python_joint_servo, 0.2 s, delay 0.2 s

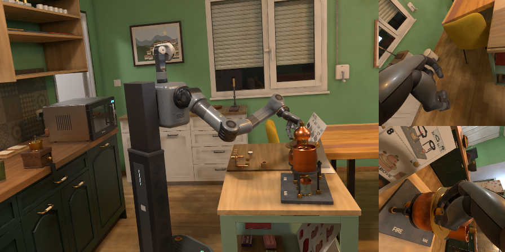R joints -3 55 10 101 7 -107 43, 383 -646 1006, -48 -23 -85, 43 -90 0, 19, tips 17 30 123, 25 64 124, 6 65 125, -13 42 57. L joints 10 37 10 126 39 -97 13, 521 351 1056, 0 0 -100, -100 9 0, 17, tips 17 -23 108, 26 -69 109, 6 -44 75, -13 -40 67. Torso joints 700. Base. Camera -1166 -1653 1464, 63 75 -20, 75 -65 -8
right.servo_j([-0.045, 0.958, 0.175, 1.760, 0.128, -1.870, 0.751])
right.gripper.move(0.019)
right.move_thumb(0.017, 0.030, 0.123)
right.move_index(0.025, 0.064, 0.124)
right.move_middle(0.006, 0.065, 0.125)
right.move_ring(-0.013, 0.042, 0.057)
left.servo_j([0.179, 0.654, 0.169, 2.200, 0.685, -1.692, 0.232])
left.gripper.move(0.017)
left.move_thumb(0.017, -0.023, 0.108)
left.move_index(0.026, -0.069, 0.109)
left.move_middle(0.006, -0.044, 0.075)
left.move_ring(-0.013, -0.040, 0.067)
torso.move(0.700)
base.move(0.000, 0.000, 0.000)

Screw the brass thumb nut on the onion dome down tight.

right.servo_j([-0.096, 0.957, 0.209, 1.800, 0.145, -1.815, 0.708])
right.gripper.move(0.020)
right.move_thumb(0.017, 0.028, 0.123)
right.move_index(0.025, 0.065, 0.125)
right.move_middle(0.006, 0.067, 0.126)
left.servo_j([0.178, 0.653, 0.169, 2.204, 0.684, -1.695, 0.234])
left.move_ring(-0.013, -0.040, 0.066)
